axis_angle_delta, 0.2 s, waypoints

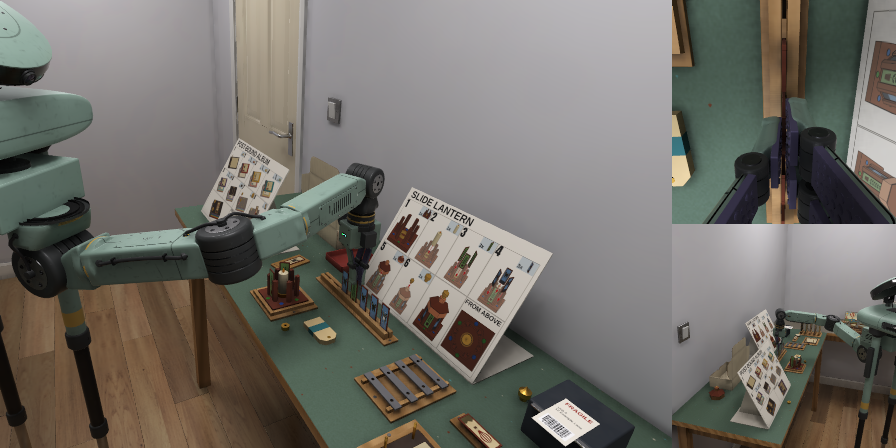R 775 271 907, 0 0 -100, 78 63 0, 2. Base. Camera 829 -654 1438, -11 91 -39, 99 15 6

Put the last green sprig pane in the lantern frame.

position: 0.0 0.0 0.2; gripper: 0.0
base: 0.0 0.0 0.0
